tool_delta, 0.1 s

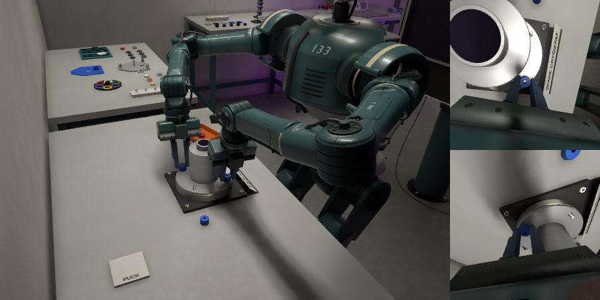R -106 534 825, 9 96 -28, 94 1 33, 20. L 19 535 772, -9 96 28, 94 -1 33, 20. Base. Camera 593, 1 51 86, 100 -2 0

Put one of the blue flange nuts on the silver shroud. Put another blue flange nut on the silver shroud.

R501499501499501498496 L499500501501500498495 B500500500
